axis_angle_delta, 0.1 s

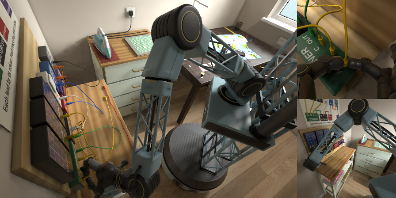R 561 634 856, 79 15 -59, -58 48 -66, 5, tips 0 -17 156, 30 101 174, 0 11 158, -30 106 172. Base. Camera 335 702 1519, 18 -64 -75, -92 -37 10

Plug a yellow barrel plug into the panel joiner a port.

position: 0.0 0.0 0.1; rotation: -0.81 0.29 -0.52 0.1; gripper: 0.0; thumb: 0.0 1.2 -0.6; index: 0.0 -0.3 0.2; middle: 0.0 -1.9 -1.1; ring: 0.0 -0.2 0.1
base: 0.0 0.0 0.0
